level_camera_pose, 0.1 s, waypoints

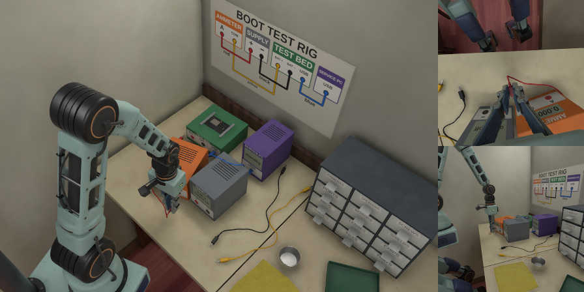R -142 1082 660, -1 100 0, -85 0 52, 11. Base. Camera 1902, 1 76 64, 100 -1 0
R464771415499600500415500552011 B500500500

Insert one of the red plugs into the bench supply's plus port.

R472775414500600500423500564000 B501500500
